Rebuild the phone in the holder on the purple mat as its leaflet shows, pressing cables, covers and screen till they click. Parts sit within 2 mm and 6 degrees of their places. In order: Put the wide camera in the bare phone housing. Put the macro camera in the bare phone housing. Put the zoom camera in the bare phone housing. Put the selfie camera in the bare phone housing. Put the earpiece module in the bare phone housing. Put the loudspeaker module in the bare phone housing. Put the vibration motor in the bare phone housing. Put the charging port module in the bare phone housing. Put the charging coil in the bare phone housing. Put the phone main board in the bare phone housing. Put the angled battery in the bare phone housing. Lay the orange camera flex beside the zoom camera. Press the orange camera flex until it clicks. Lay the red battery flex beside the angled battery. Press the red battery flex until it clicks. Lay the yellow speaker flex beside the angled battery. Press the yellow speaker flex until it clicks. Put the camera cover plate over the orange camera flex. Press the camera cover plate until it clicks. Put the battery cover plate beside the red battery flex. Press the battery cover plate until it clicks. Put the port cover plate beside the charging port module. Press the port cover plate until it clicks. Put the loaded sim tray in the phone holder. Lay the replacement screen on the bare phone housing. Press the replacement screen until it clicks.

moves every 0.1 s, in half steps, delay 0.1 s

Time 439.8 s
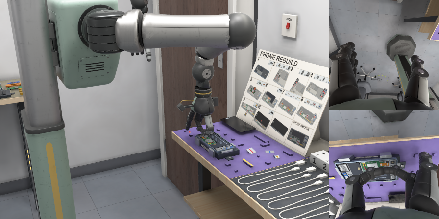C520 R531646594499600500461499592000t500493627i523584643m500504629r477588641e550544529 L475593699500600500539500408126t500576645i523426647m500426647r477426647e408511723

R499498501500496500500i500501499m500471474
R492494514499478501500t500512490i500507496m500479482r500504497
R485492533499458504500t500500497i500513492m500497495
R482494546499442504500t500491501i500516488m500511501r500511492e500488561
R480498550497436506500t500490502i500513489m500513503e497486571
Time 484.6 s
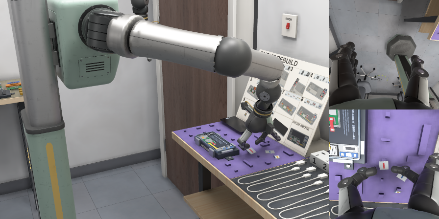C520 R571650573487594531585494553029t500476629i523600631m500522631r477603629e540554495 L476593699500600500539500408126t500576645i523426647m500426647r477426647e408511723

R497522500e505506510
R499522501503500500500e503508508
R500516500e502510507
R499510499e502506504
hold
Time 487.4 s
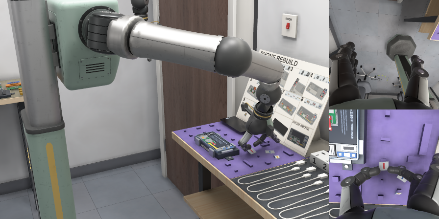C520 R571651573487594533585494553014t500483629i523602629m500515630r477600631e540553495 L476593699500600500539500408126t500576645i523426647m500426647r477426647e408512723

hold
hold
Rt500497500m500504500
Rt500493500m500507500
hold
hold
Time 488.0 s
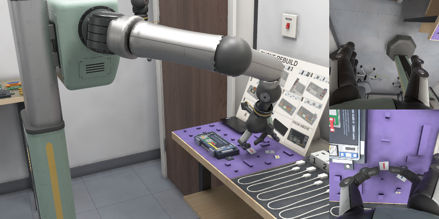C520 R571650573486594533585494553022t500479629i523603629m500519630r477600631e540553495 L476593699500600500539500408126t500576645i523426647m500426647r477426647e408512723

Rt500498500
hold
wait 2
R500510500
R500522500500502500500
R499524499499504501500
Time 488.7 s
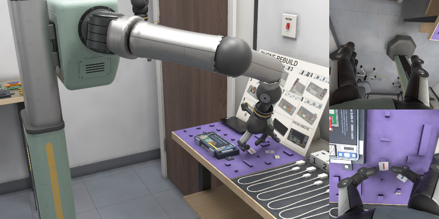C520 R571652574486594533585494553028t500476629i523603629m500522630r477600631e540554495 L476593699500600500539500408126t500576645i523426647m500426647r477426647e408512723

R500516497
R501508499
hold
hold
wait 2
R497496497
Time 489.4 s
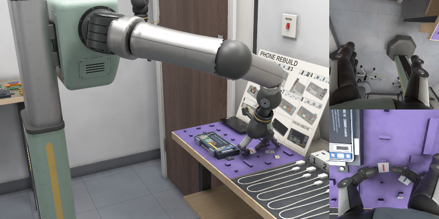C520 R572656573486594532586495551028t500476629i523602629m500522630r477600631e540556497 L476593699500600500539500408126t500576645i523426647m500426647r477426647e408512723

hold
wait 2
Rt500505500m500497500r500502498
Rt500506500m500495500
hold
Rt500504500m500496500
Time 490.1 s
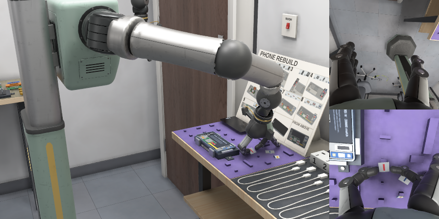C520 R571655573486594532586495551023t500479629i523602629m500519630r477600632e540555496 L476593699500600500539500408126t500576645i523426647m500426647r477426647e408512723

Rr500503497
Rt500499499i500499501m500498499r500502498
Rt500500499i500496504m500498499r500501499
Ri500494505m500498499r500499500
Rm500498500
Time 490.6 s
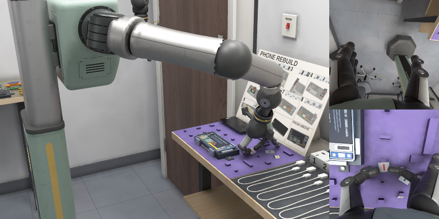C520 R571655573486594532586495551015t500482628i523601631m500515629r477598633e540555496 L476593699500600500539500408126t500576645i523426647m500426647r477426647e408512723

R497494500t500500501i500503497m500501501r500505495
R497488500t500501500i500503497m500499500r500505496
R499484499t500501501i500505496m500501501r500502498
R500482500r500504496
R500480500r500504496
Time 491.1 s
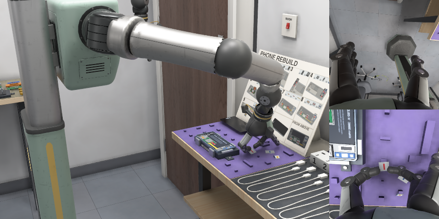C520 R571653573486594532586495551014t500483629i523602630m500514630r477598633e540555496 L476593699500600500539500408126t500576645i523426647m500426647r477426647e408512723

R499484499
hold
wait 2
Rt500497500m500504500
Rt500493500m500507500
hold
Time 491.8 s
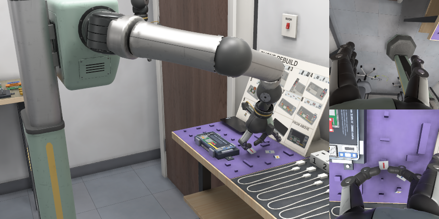C520 R571651573486594532586495551015t500483629i523603629m500516631r477602629e540554495 L476593699500600500539500408126t500576645i523426647m500426647r477426647e408512723

Rm500504500
hold
hold
hold
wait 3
R499510501
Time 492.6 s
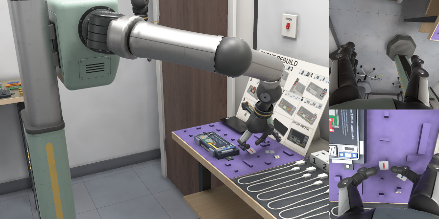C520 R571651573486594532586495551028t500476629i523603629m500522631r477602629e540554495 L476593699500600500539500408126t500576645i523426647m500426647r477426647e408512723

R499520501499502499500
R499522499
R500514497
R499508499
hold
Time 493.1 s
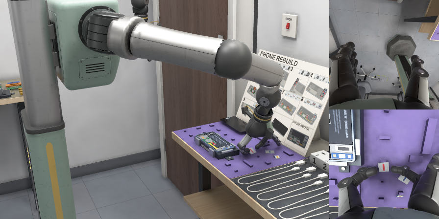C520 R571655573487594532586495551028t500476629i523603629m500522631r477602629e540556496 L476593699500600500539500408126t500576645i523426647m500426647r477426647e408512723

hold
hold
Rt500505500m500497500
Rt500506500m500495500
Rt500506500m500495500
Rm500495500
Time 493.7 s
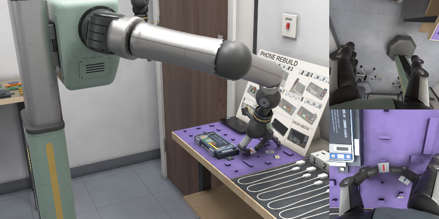C520 R571655574487594532586495551021t500480629i523603629m500519631r477602629e540556496 L476593699500600500539500408126t500576645i523426647m500426647r477426647e408512723

Rt500498500m500499500
Rt500499499i500498501m500497499r500498502
R499496499t500500499i500497503r500496503
R499494499t500501499i500496503m500497499r500495504
R499488499t500502499i500494505r500495504
R499484499i500495504
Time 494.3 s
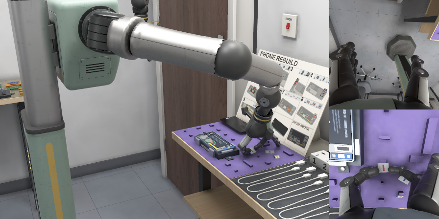C520 R571655573487594532586495551018t500480629i523600631m500516630r477599632e540556496 L476593699500600500539500408126t500576645i523426647m500426647r477426647e408512723

R499482499i500495503r500497503
R497482500i500497502r500497503
R499484501r500497502
Rr500499501
hold
